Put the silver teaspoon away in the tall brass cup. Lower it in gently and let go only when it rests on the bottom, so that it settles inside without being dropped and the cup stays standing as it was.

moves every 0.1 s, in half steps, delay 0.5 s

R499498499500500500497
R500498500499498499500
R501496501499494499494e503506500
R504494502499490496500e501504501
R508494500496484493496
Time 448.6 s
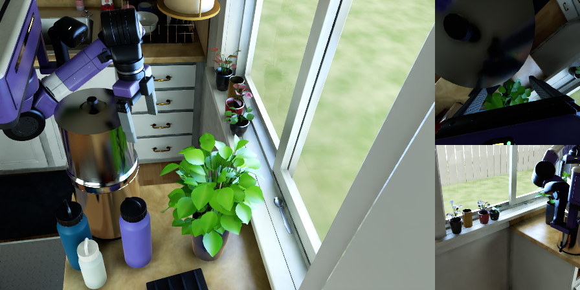C543 R468664440513599495532501595110e443642514

R510494502493478490500e497502511
R514492503492472488497e498504510
R515490502491470487500e491496511
R517490504492468485497e491496511
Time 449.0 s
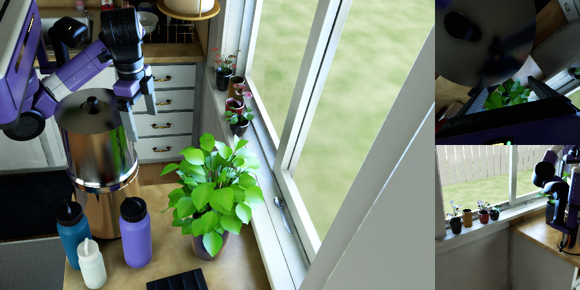C543 R469664441514599495529501596104e443642514

R517490504492466485500e494498508
R518490502491466484497e498502507
R517490504491468484500e498502504
R518490505491468487497e500502503
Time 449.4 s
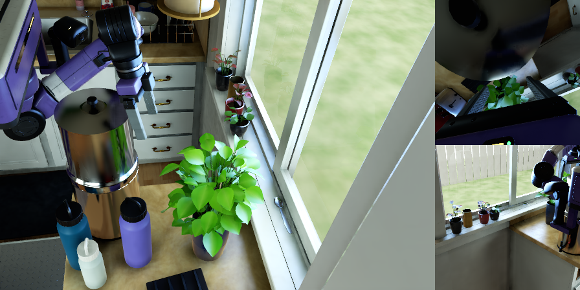C543 R472662441523597493511505599097e442642516

R518490505491466487500e500500500
R517490506491466484495e501500499
R520492507489468485500e503504500
R525494510488468490495e498502504
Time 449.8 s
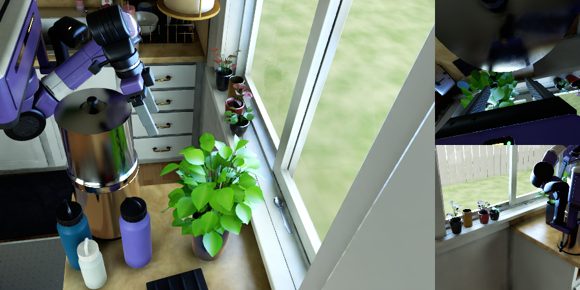C543 R476661442536593494487511598091e441642517

R535498517486470494500e497506511
R540502523483472496495e499514517
R548508529479472500500
R558512534476474503495
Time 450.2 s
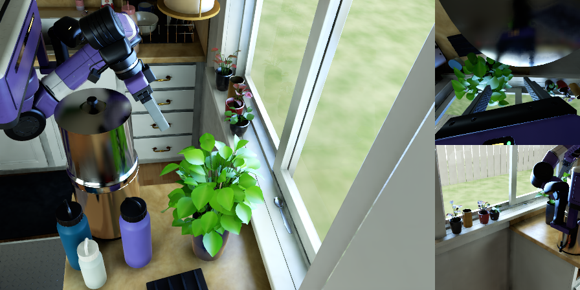C543 R480659444547588498464521591083e441642518

R563514537474476504500
R566514537473478506495
R568514539471478507500
R568516539471476507496e510544520
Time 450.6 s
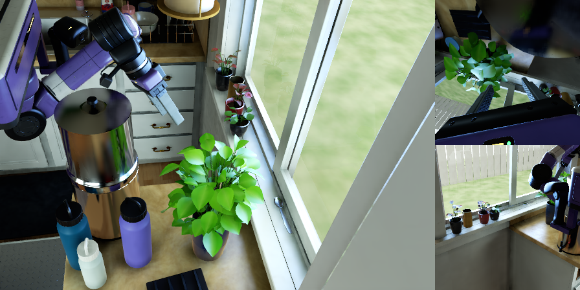C543 R488660448550587498446533577073e441644520

R568516539471476504500e510544517
R566514537471476504496e508540515
R568514539473476506500
R566514537473476506500
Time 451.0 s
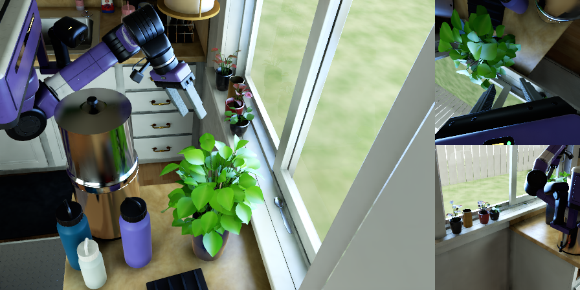C543 R503663456547588489432544558063e442651526

R562520530473478506500
R558530523473478509500
R553540511474478510500
R547550501476478509500
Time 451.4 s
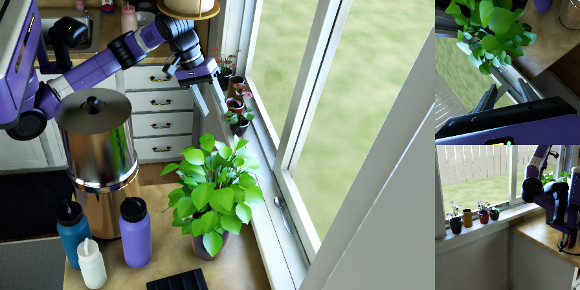C543 R518667464545587478420550534055e444660529

R540558488477480510500
R535566479477480513500
R532572473475480514500
R531576475475480514500e515568489
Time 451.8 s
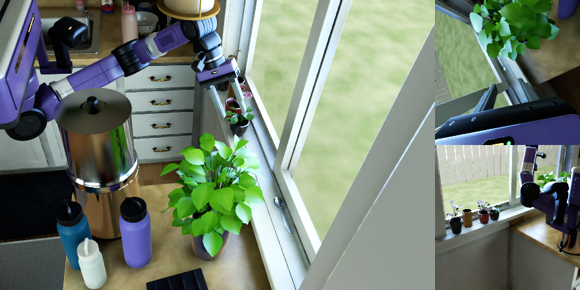C543 R532673471543584468413548509055e446667530

R530574473477482513500
R531574472477482513500
R531574475477480513500
R531574475477480513500
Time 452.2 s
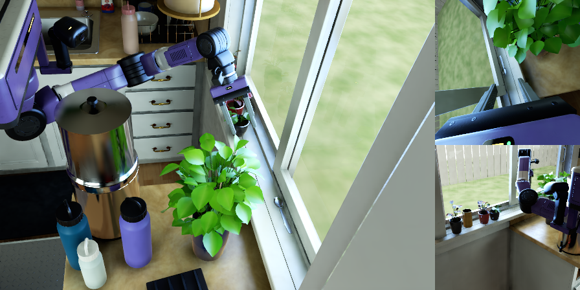C543 R541687468541582460409539487055e450677528

R531572475477482513500
R531570475477482513500
R527560476480484510500
R521550481484486509500
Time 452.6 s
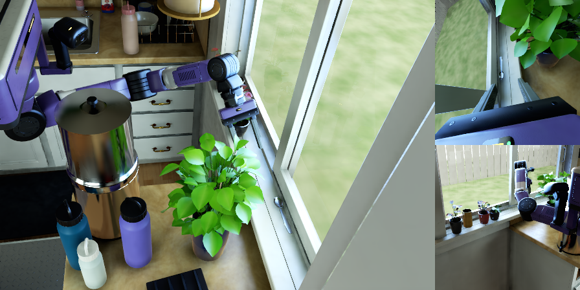C543 R548705462539578451409525468055e453691525

R516536488488490508500
R510524491491494505500
R503510494496496501500
hold
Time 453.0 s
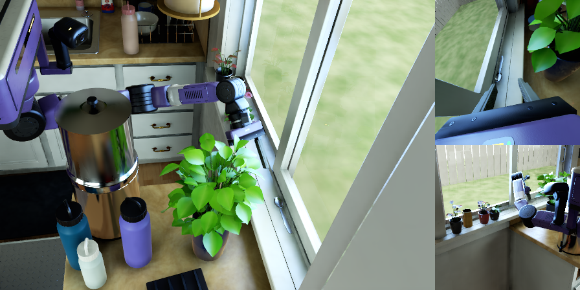C543 R555721457538573443412508453055e454702521

hold
R500498500
hold
R499496499500500500509
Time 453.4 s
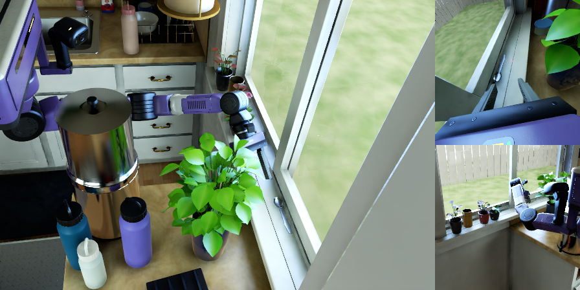C543 R558729454538570439415500447055e455708518

R500498494499500499500
R505502487496500498500
R511510476493502498500
R517516465490502495500
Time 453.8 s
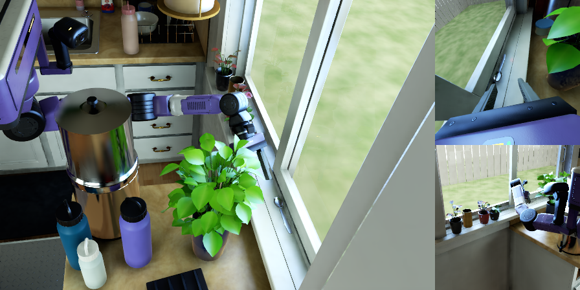C543 R558729454539570439416500446055e455709518

R522520456489502494500
R523522454487502495500
R519522461489502494500
R514520471493502495500
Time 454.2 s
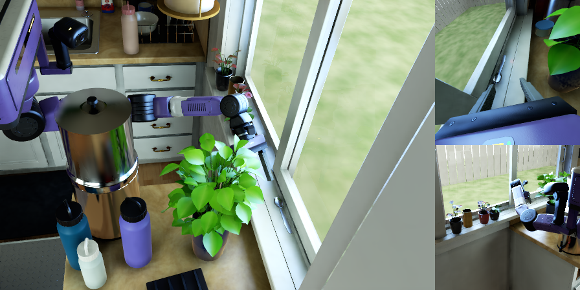C543 R559730452539568438416499446064e455709518

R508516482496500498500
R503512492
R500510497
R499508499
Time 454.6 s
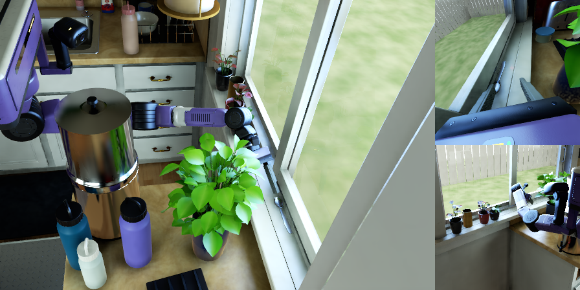C543 R564735443540561432414497448064e457713511

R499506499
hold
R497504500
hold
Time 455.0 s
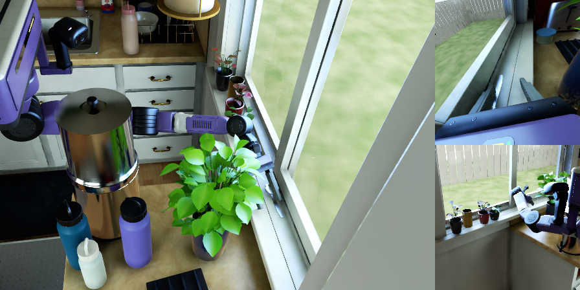C543 R566739440540559430414497448064e458716508

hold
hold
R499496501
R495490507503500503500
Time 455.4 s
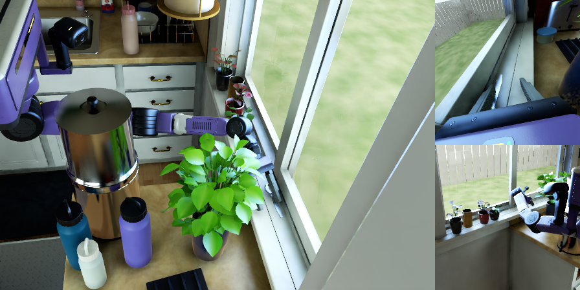C543 R566740440541559430414498448064e457717508

R491482519510498508500
R483478535515496511500
R479482546519496512500
R478492553519494512500
R480502540514496509500
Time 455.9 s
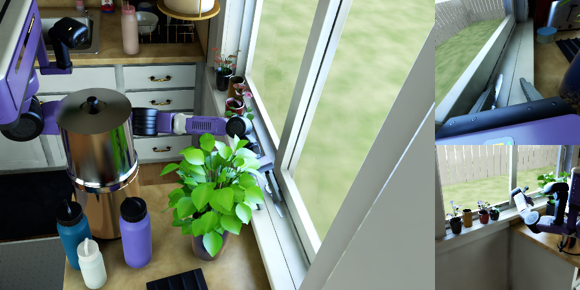C543 R566740440541559430414498448064e457717508

R486510526508500506500
R492514512
R497512506503500500500
R499510501
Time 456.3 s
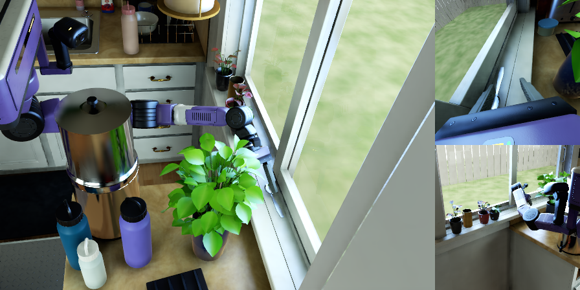C543 R563737449538570439416497446064e457711511

R499512501
hold
hold
R499508501
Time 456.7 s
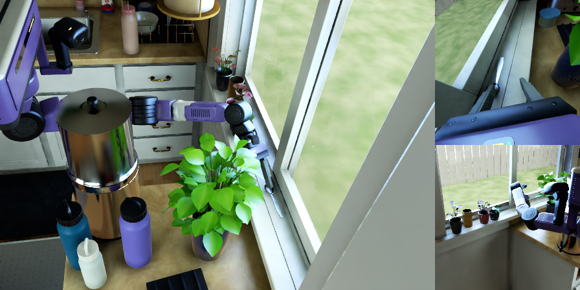C543 R561739454536574443417497445064e457709514

R496506504501498501500e497510500
R487504509503498500500
R478502517
R474500521
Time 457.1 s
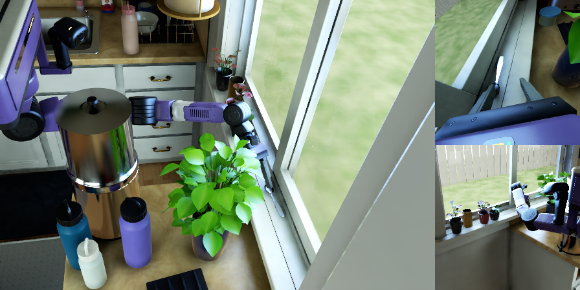C543 R561739454537574443417499445064e456710515

R472500523
R475500517
R481500512
R490500504500502500500
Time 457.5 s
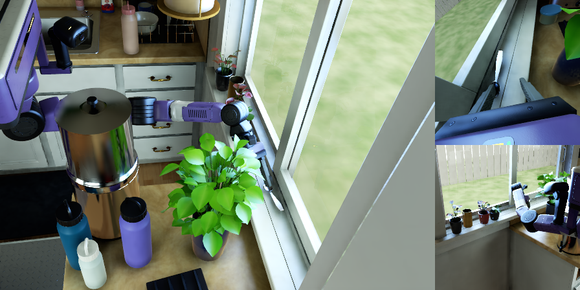C543 R559740455538574445417501444064e455711517

R496500501
hold
hold
hold
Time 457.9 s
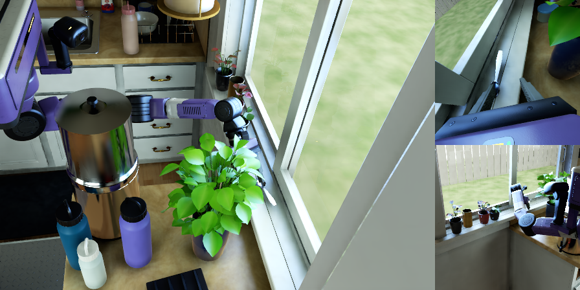C543 R554740459538574445417500444064e451714523

R499496496
R502492493
R505490485
R505492482
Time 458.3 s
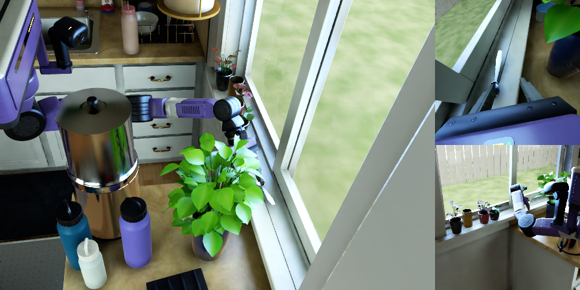C543 R553740460538574444417501445064e451715524

R503498486
R500504492
R497504500
R494500508
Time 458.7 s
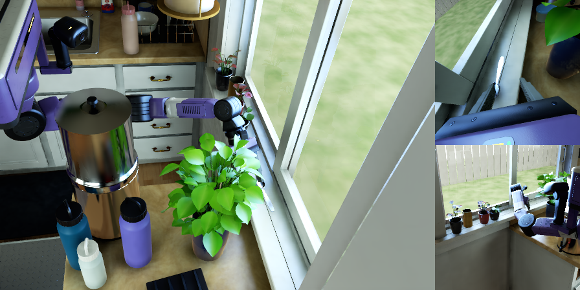C543 R554739459537574444417500445064e451714523

R488500516
R483500523
R483500526
R483500526
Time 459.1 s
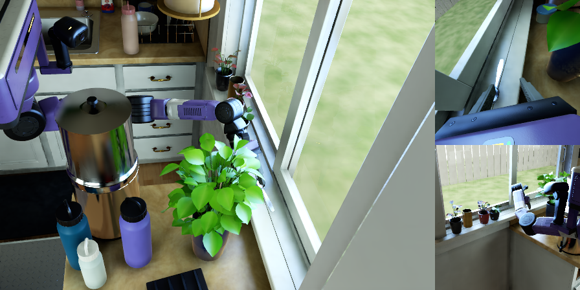C543 R554739457537574444417500445064e452714521

R482500525
R482500525
R485500519
R488498514
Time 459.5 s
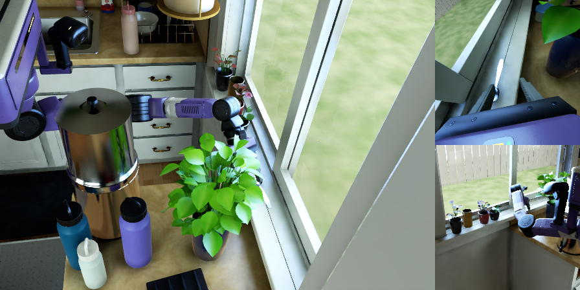C543 R552739461538574444417501445064e450715524

R493494507
R499488499500500503491
R506480489501498501500
R514476482504498502480
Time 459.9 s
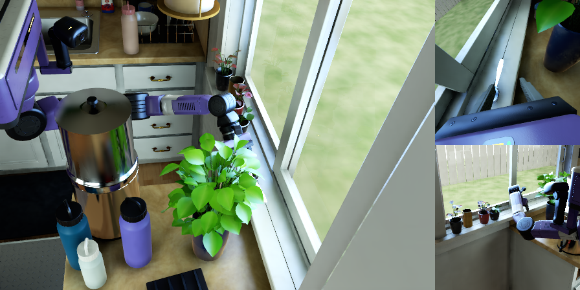C543 R549739466538574444417501445064e447717529

R525482471508500506500
R534490461511500509493
R542494457514498509500
R542496459515498508500
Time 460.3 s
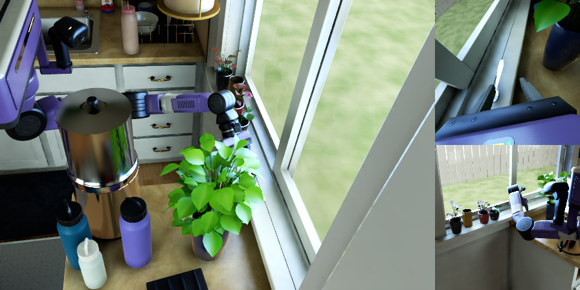C543 R548738467537574444417500445063e446716530

R531496466513498505500
R521496478508498503500
R509496492
R502496496
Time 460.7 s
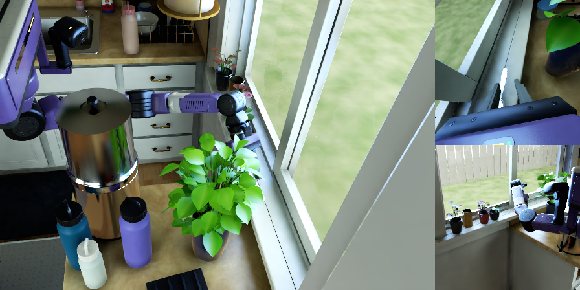C543 R555735460533580449417499444037e453708522

hold
hold
hold
hold
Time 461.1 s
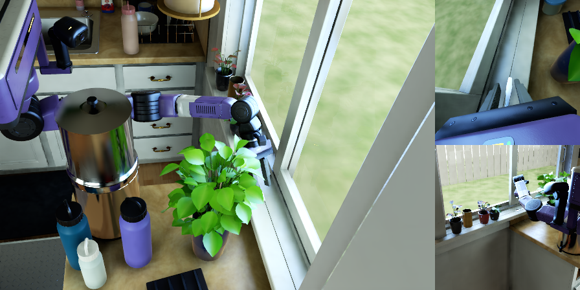C543 R561735454530585456418500443037e461698507

R497496503
R497494503
hold
hold
hold
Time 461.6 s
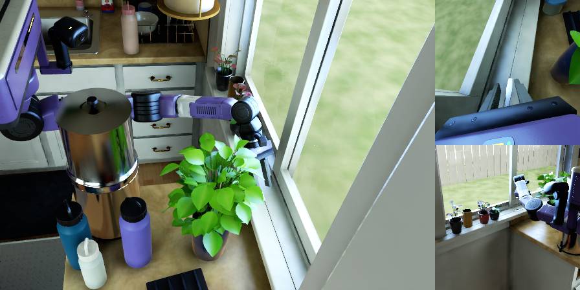C543 R561735454531585456418500443037e461698506

R499502496500502500500
R501508489501506501500
R501514483501508501500
R502518482500508500500
R502522487500506500500
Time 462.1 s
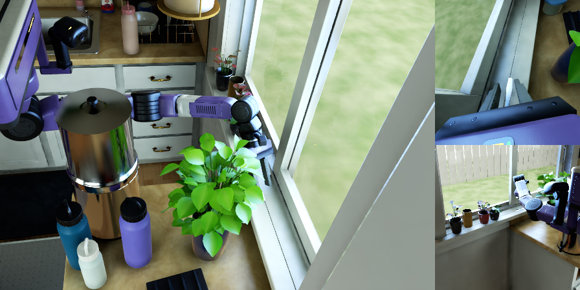C543 R561735454531585456418500443037e461698507

R502520490500504500500
R500514494
R500506497
R499502499
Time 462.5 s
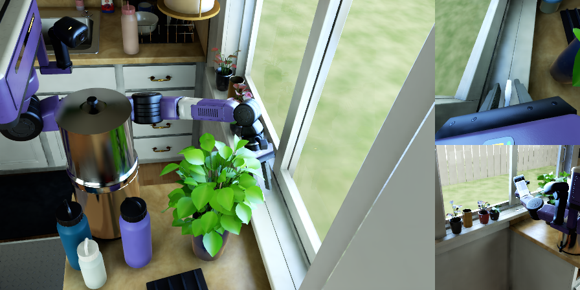C543 R562738452528585455415500447037e462698504

hold
hold
R499502499500500500497
hold
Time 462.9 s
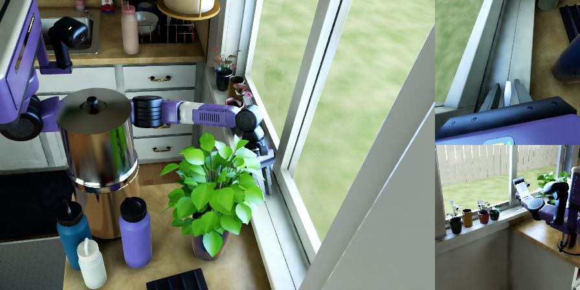C543 R562742450527585455414500449037e462699501

R499502499500500500497
hold
R499502499500500500497
hold
R499502499500500500497
hold
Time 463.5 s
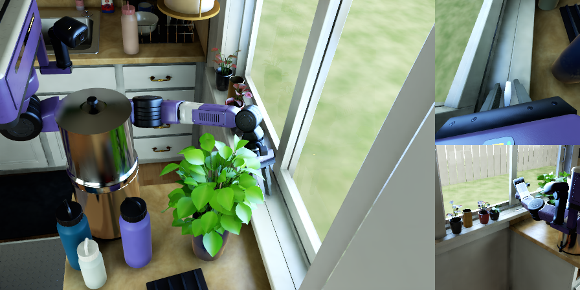C543 R562742450527585455414500449035e462699501

R499502499500500500497
hold
R499502499500500500497
hold
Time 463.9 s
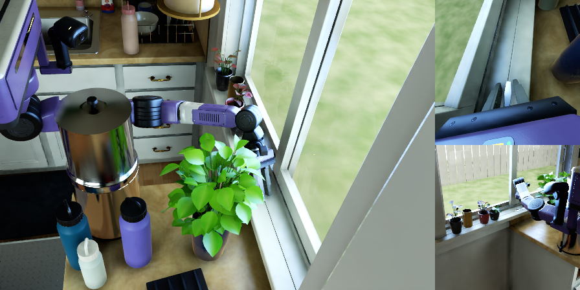C543 R562742450527585455414500449030e462699501

R499502499500500500497
hold
R499502499500500500497
hold
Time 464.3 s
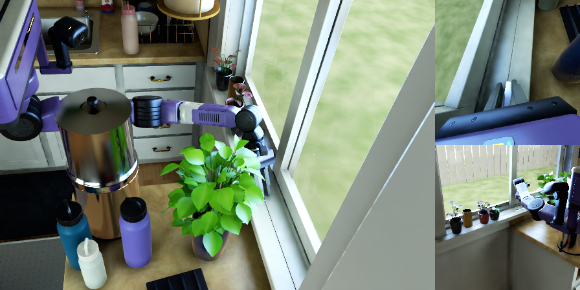C543 R562742450527585454414500449025e462699501

R499502499501500501497
hold
hold
R499502499500500500500
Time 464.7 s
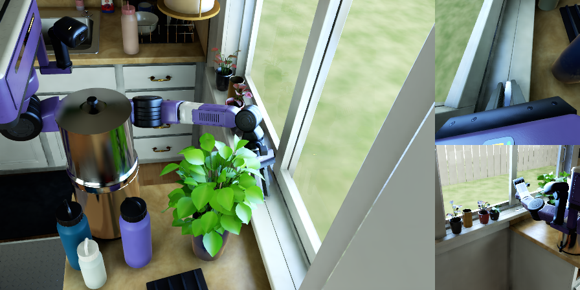C543 R562742450527585454414500449021e462699501

hold
hold
R499502499500500500492
R499502499500500500492
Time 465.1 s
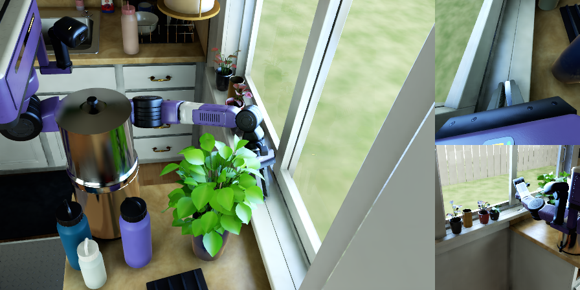C543 R562742450527585455414500449016e462699500

R499502499500500500492
hold
R497498500
R496490501
R490472507
R485454513
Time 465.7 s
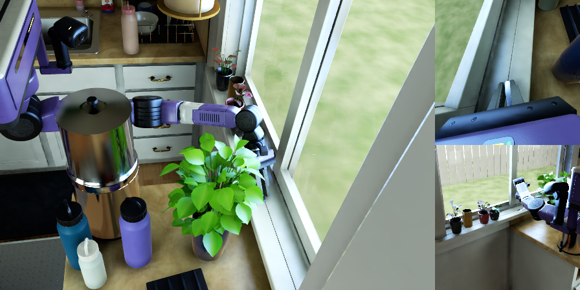C543 R562742450527585455414500449015e462699501

R484454518
R485464513
R490478507
R496490501
hold
